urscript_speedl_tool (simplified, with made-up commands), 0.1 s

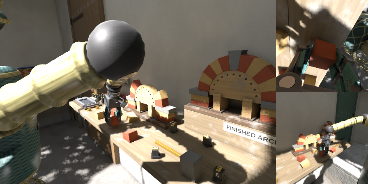R -159 343 865, -16 96 23, -82 0 -57, 48. Camera 1246, -2 23 97, 100 7 0

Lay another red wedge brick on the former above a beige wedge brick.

speedl(in_tool([0.011, -0.117, -0.192, -0.01, 0.28, 0.00]), a=5)
rq_move(174)
